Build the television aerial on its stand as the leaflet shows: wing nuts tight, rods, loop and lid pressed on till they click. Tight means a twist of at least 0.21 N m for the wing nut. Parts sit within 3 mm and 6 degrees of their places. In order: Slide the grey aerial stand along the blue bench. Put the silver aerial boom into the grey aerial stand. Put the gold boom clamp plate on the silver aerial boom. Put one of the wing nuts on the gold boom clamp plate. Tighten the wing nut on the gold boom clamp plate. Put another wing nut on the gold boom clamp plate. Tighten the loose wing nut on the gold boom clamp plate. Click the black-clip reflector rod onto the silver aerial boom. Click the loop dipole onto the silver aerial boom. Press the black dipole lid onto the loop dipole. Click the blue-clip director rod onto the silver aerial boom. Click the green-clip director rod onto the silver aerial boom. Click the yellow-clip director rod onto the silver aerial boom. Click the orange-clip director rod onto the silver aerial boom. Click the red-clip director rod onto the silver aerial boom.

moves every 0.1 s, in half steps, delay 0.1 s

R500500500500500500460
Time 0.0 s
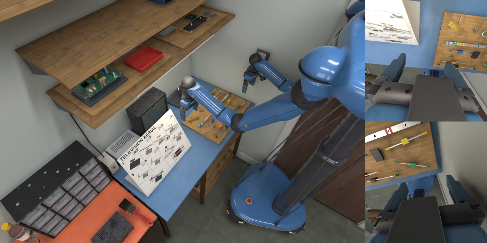C551 R607760530500600500568500574094e663720476 L504741459500600500567500574094e564708413

R495498493500506500460 L507506495
R488494486500514500460 L516516487
R481492479500522500500 L531532475
R474490471500528500468 L542544464498500498500
R476488474500526500500 L542542466
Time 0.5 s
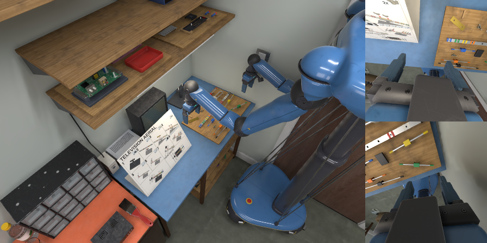C551 R603759526500600500577500564057e662720476 L509746455500600500568500574094e568711410

R479490478500522500500 L531530475500500500500
R486494486500514500500 L516518487502500502500
hold
L502500500
hold
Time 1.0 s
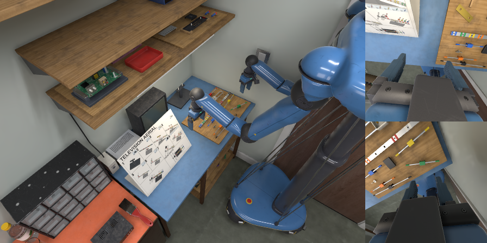C551 R600757522500600500585499553047e660720475 L514752450500600500568500574094e576715404

hold
B500500503
B501500511
B503499523
B505499534
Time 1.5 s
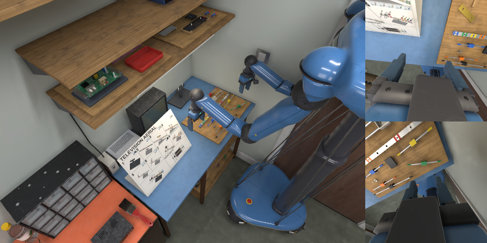C551 R597757521500600500583500555047e659720476 L514752447500600500566500575094e576715403

B506498544
B506498553
B507498561
B508498567
B509498572
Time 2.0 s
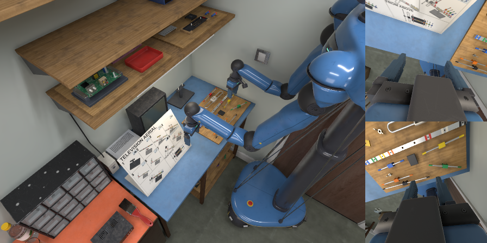C551 R574757511500600500571500571047e645720478 L506752421500600500550500587094e576715392

B509498575
B509498577
B509498577
B509498574
B509497569
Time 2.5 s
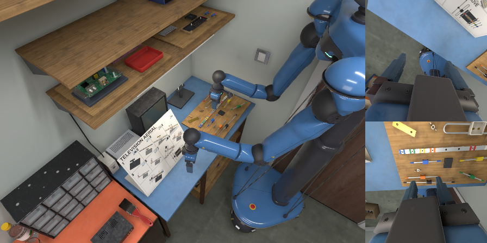C551 R542757484500600500545500589047e619720475 L506752378500600500520500598094e583715370

B508498564
B507498558
B506498549
B505499539
B503500529
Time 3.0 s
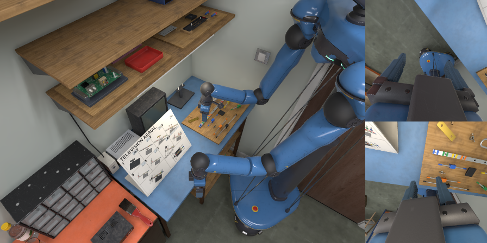C551 R528757464500600500527499596047e605720470 L513752353500600500501500600094e589715361

B502499518
hold
hold
hold
hold
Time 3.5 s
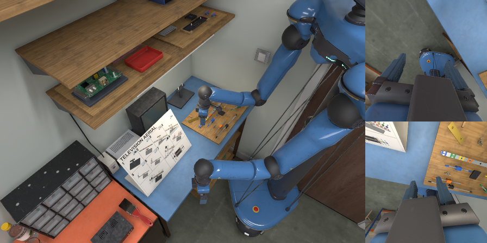C551 R525757459500600500523500597047e601720468 L516752348500600500496500600094e592715358

hold
hold
R500504500 L500504500
R500514500e500514500 L500514500e500514500
R502526500e500530500 L502526500e500530500
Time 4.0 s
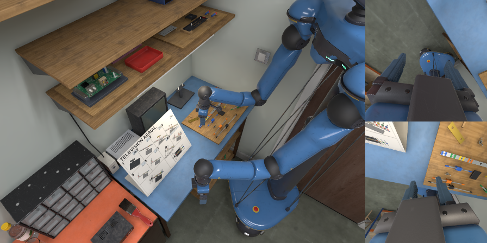C551 R525758459500600500523500597047e601720468 L515753347500600500496500600094e592715358

R500538500e500540500 L502538500e500540500
R500548500e502542500 L500548500e502542500
R500552500e502542500 L500552500e502542500
R500544500e500540500 L500544500e500540500
R500538500e500540500 L500538500e500540500
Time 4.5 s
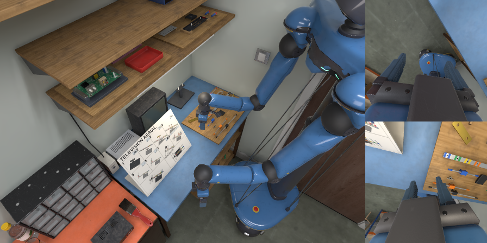C551 R525770459500600500523500597047e602730468 L516765348500600500496500600094e592726358

R500538500e500540500 L500538500e500540500
R500538500e500540500 L500538500e500540500
R500538500e500540500 L500538500e500540500
R500538500e500540500 L500538500e500540500
R500540500e500540500 L500540500e500540500
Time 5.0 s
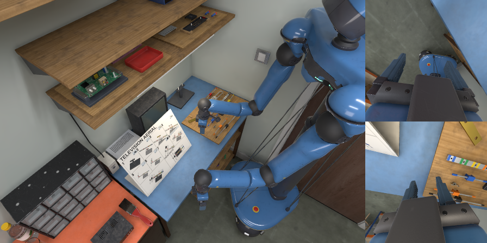C551 R525782459500600500523500597047e602744468 L515777348500600500496500600094e592739358

R502538500e500540500 L500538500e500540500
R502536500e500540500 L500536500e500540500
R500530500e498540500 L500528500e498540500
R500518500e496528499 L500518500e498528500
R500504500
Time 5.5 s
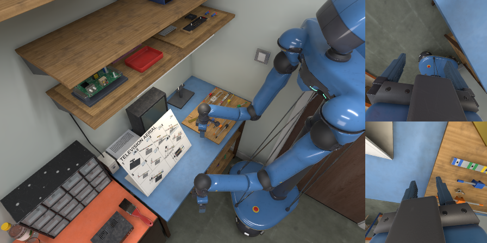C551 R525791459500600500523500597047e602753468 L515786348500600500496500600094e592748358

hold
hold
L502500500
hold
R495498505500504500500
R485494518500512500500
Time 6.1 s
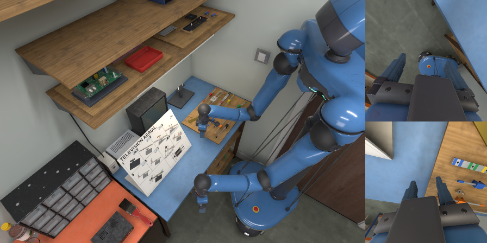C551 R525790459500600500523500597047e601754468 L515786348500600500496500600094e592749358

R475488530500522500500
R465482543500530502500
R459478552500536502500
R458478556500538502500
R460478556499536504500
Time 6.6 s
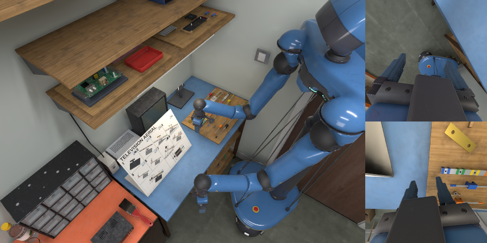C551 R517786470499600500547500588047e592751471 L515786348500600500496500600094e592749358

R462478557501536506500
R466478557501536504500
R468476560500536502500
R468476560500538502500
R470478560500538502500
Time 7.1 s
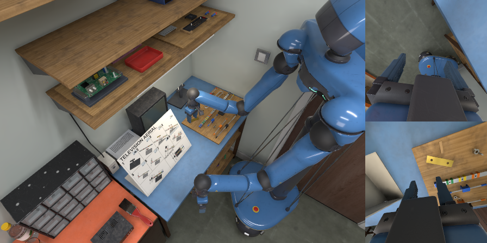C551 R507780486496600500575502566047e583747476 L515786348500600500496500600094e592749358

R471478562500536502500
R475478563500536502500
R477476563500536502500
R477476563500536500500
R479476563500536498500
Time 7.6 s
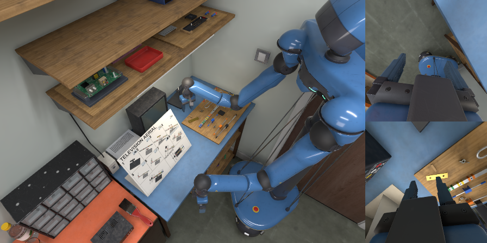C551 R500774503496600501593504536047e574741484 L515786348500600500496500600094e592749358

R481478564498536498500
R481478564498536498500
R483478566499538496500
R485480566499538496500
R487480567498536498500
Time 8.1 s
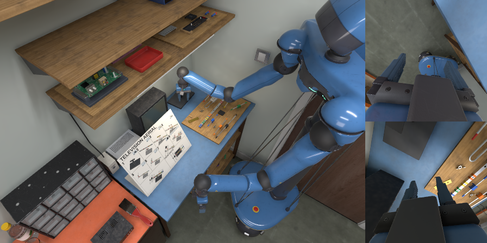C551 R495768519499600501600501504047e567734492 L515786348500600500496500600094e592749358

R487480567500536500500
R487480567500536500500
R489484569500536500500
R491486569502536500500
R491488565502536500500
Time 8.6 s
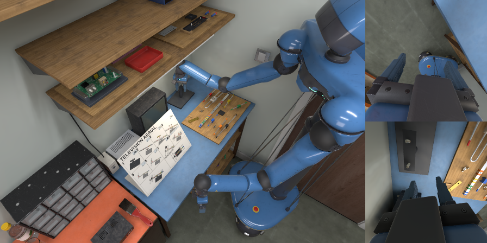C551 R491763540501600499594499466047e559721505 L515786348500600500496500600094e592749358

R492494560500532502500
R494500550500524502500
R496506534502516500500
R497508520502508500500
R499510508
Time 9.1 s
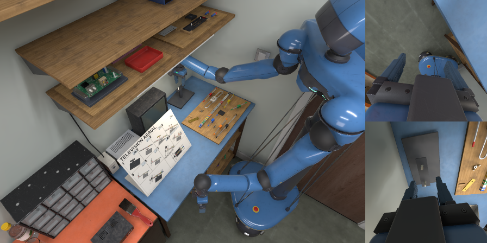C551 R490763553500600500584500445047e557713512 L515786348500600500496500600094e592749358

hold
R500502500
hold
hold
R500510500
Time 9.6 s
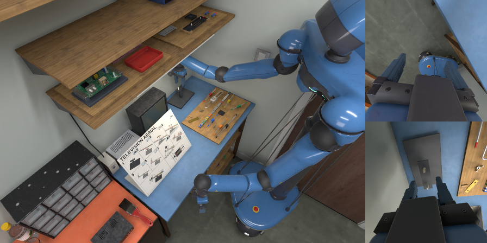C551 R489765554500600500583500445047e557713512 L515786348500600500496500600094e592749358

R500522500500502500500
R500530500
R500532500
R500534500
R500534500
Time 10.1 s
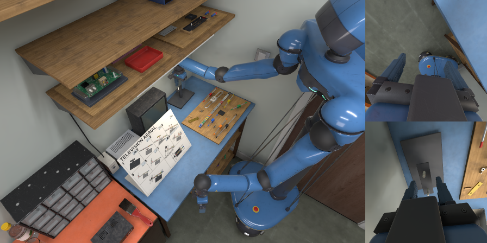C551 R489772554500600500583500444047e557713512 L515786348500600500496500600094e592749358

R500528500
R500520500
R500510500
hold
hold
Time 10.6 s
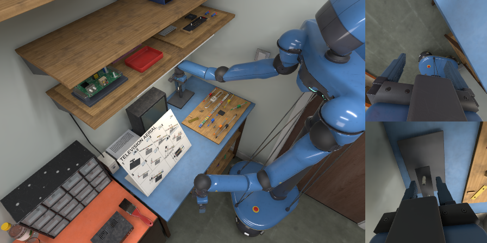C551 R489778554500600500583500444047e557712512 L515786348500600500496500600094e592749358

R502500500500500500460
R502500500500500500460
R500500500500500500460
hold
R500498500500500500462
hold
R500498500
hold
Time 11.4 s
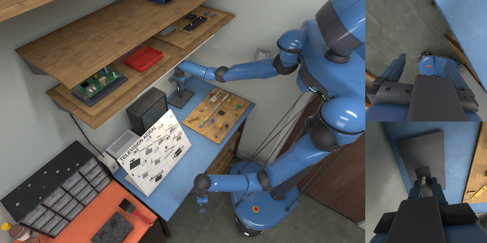C551 R489778554500600500583500444028e557712512 L515786348500600500496500600094e592749358

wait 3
R506492503
R513486506
R526486512
R540486517
R547486522
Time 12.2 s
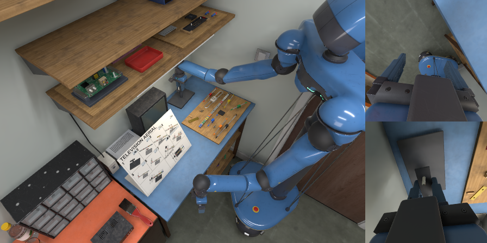C551 R490778555500600500583500445028e558715511 L514787347500600500496500600094e592749358

R549486522
R543486521
R534486518
R517490509
R502496502500500500518
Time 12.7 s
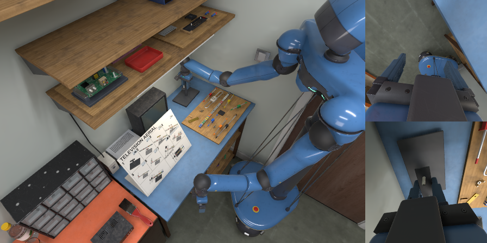C551 R500778559500600500583500444028e565722512 L515786348500600500496500600094e592749358

R500496500
hold
hold
hold
hold
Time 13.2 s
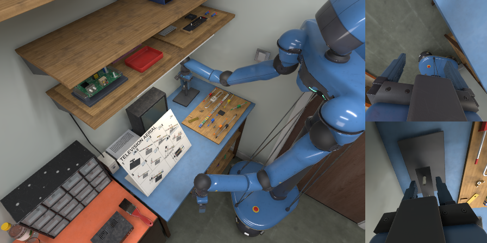C551 R500777559500600500583500444046e565721513 L515786348500600500496500600094e592749358

hold
R500500500
hold
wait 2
R500484498502500502500
R502464498504502503500
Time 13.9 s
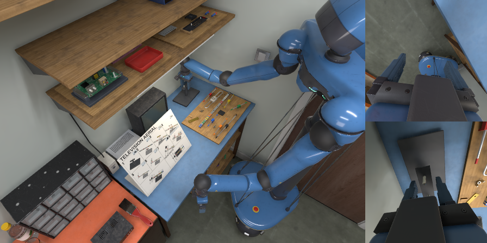C551 R499778559500600500583500444046e564721513 L515786348500600500496500600094e592749358

R509444493505502507500
R521434485507502509500
R539444472508502513500
R556462459510502516486
R569492451508502511500
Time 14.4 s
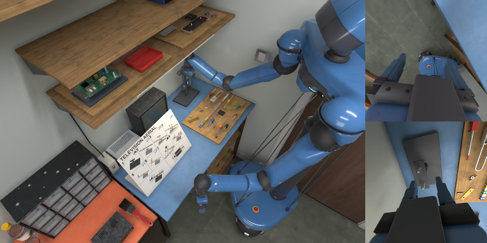C551 R505763554490599507582512443046e574734505 L515786348500600500496500600094e592749358

R576516446507502509500
R578532444503502505500
R578542444500502500500
R576550446496504497500
R574552447497504495500
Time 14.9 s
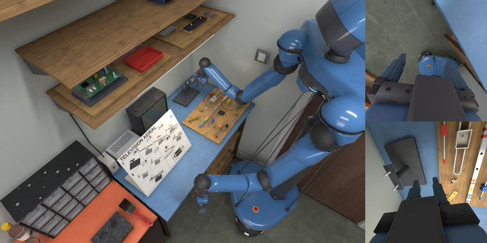C551 R524767541484598511580520443032e591747493 L515786348500600500496500600094e592749358

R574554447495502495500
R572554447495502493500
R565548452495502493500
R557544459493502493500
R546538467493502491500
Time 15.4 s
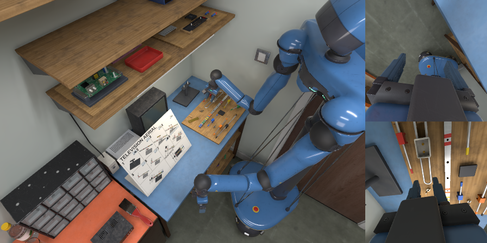C551 R543782526489599508579514440032e610755480 L515786348500600500496500600094e592749358

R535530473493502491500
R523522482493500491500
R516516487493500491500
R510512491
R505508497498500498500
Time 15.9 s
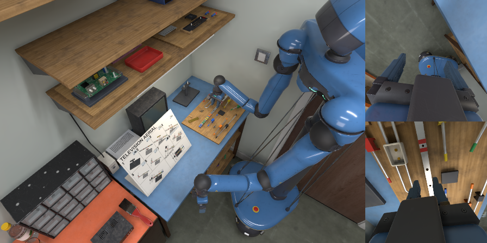C551 R552790519497600502579503439032e616756475 L515786348500600500496500600094e592749358

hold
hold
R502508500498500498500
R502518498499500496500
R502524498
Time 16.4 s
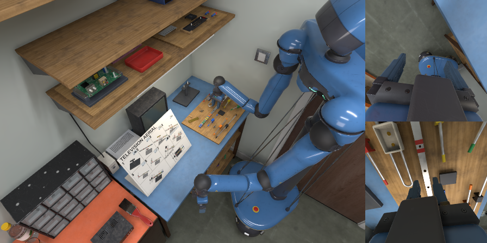C551 R553792519499600500579501439032e616756475 L515786348500600500496500600094e592749358

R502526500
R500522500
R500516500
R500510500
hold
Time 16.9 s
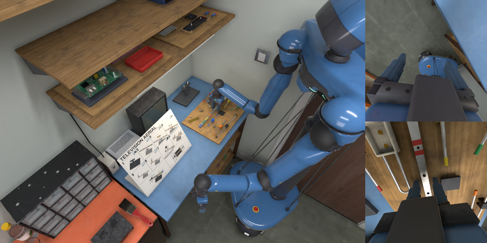C551 R553798519500600501579500439032e617756474 L515786348500600500496500600094e592749358

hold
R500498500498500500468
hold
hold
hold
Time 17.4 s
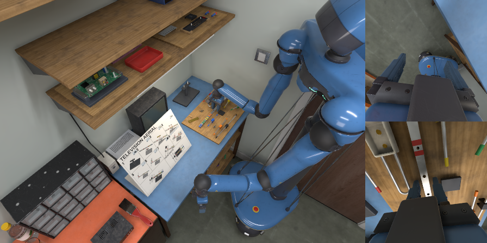C551 R553798519500600500579500439032e617756475 L515786348500600500496500600094e592749358

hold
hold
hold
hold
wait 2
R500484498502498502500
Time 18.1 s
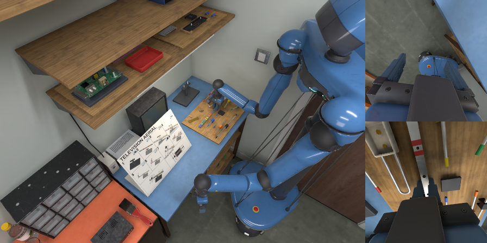C551 R553798519500600500579500439014e617756475 L515786348500600500496500600094e592749358

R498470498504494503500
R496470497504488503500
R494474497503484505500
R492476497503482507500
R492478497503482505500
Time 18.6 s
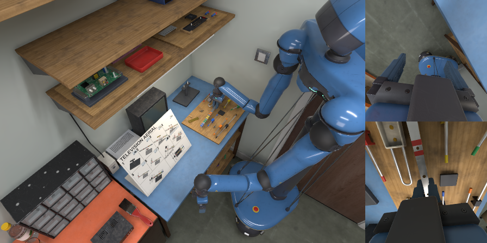C551 R552791518497600503585504447014e617756474 L515786348500600500496500600094e592749358

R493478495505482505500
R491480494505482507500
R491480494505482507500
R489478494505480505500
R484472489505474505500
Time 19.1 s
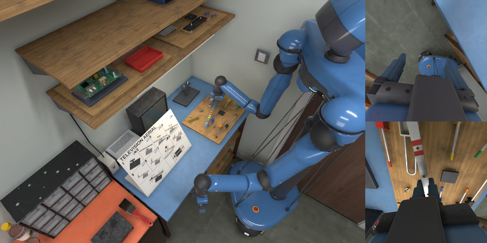C551 R549785517490599506593512465014e618756474 L515786348500600500496500600094e592749358

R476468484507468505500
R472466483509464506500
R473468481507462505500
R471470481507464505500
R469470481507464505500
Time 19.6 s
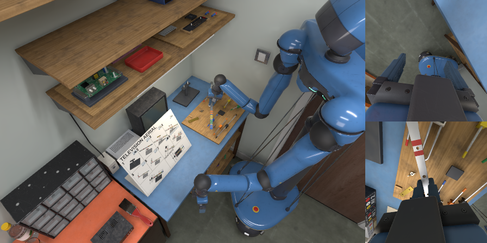C551 R543777512483598509598517496014e616756474 L515786348500600500496500600094e592749358

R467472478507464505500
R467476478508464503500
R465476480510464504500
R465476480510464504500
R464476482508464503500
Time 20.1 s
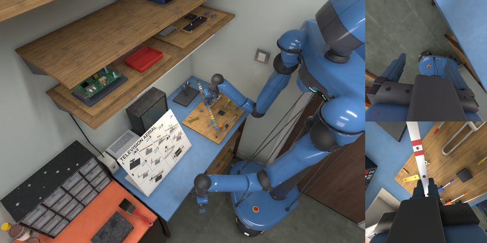C551 R532770506476596510592520535014e610755476 L515786348500600500496500600094e592749358

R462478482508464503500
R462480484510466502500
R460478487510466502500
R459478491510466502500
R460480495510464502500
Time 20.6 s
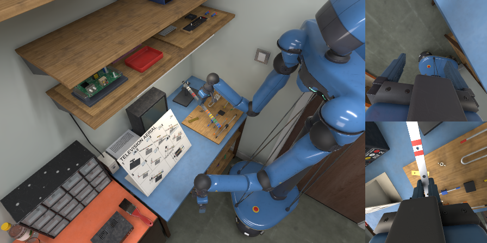C551 R522764503471595509576517562014e603754477 L515786348500600500496500600094e592749358

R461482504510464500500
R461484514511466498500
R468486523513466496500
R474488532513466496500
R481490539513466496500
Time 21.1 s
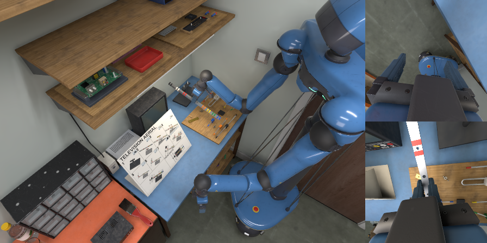C551 R512760506470595510551507586014e593751480 L515786348500600500496500600094e592749358

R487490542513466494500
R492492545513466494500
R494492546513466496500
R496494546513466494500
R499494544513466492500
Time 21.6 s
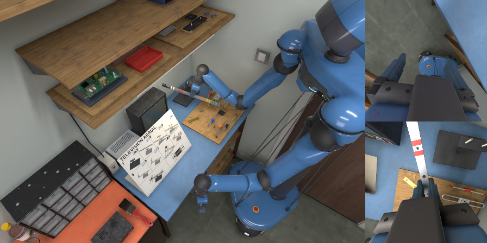C551 R509758518472595511520495598014e587748486 L515786348500600500496500600094e592749358

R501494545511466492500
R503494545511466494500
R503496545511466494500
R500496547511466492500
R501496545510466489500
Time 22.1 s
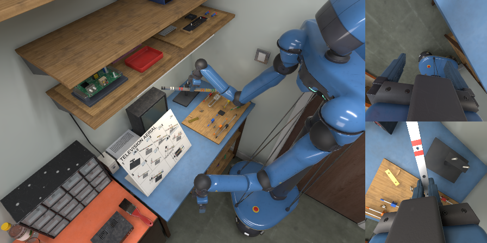C551 R509757532475596513482483597014e583744493 L515786348500600500496500600094e592749358

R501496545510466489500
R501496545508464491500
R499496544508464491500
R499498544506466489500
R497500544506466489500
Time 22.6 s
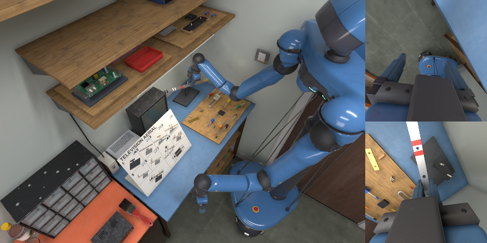C551 R509757544480597512452479585014e579740498 L515786348500600500496500600094e592749358

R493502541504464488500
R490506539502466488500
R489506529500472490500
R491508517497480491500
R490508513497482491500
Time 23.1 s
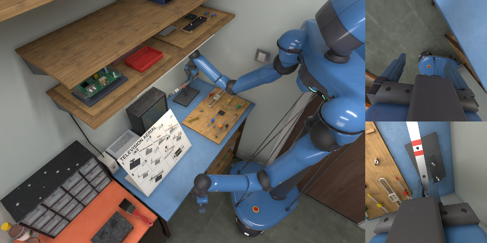C551 R507759554488599508426486565014e573733507 L515786348500600500496500600094e592749358

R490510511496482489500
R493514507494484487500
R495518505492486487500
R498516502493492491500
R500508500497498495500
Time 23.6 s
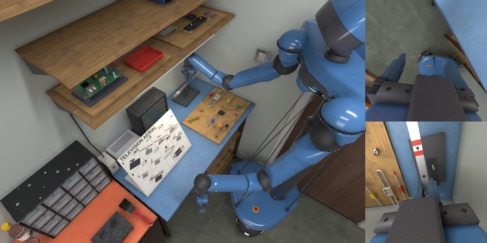C551 R505763556498600501417498555014e568727510 L515786348500600500496500600094e592749358

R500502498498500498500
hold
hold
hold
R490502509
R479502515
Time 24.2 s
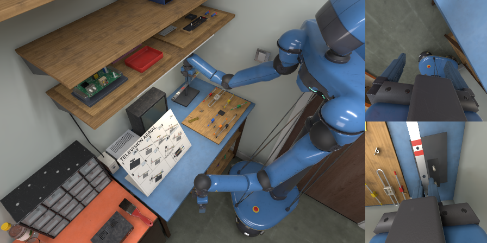C551 R504764556500600500416500555014e567725511 L515786348500600500496500600094e592749358

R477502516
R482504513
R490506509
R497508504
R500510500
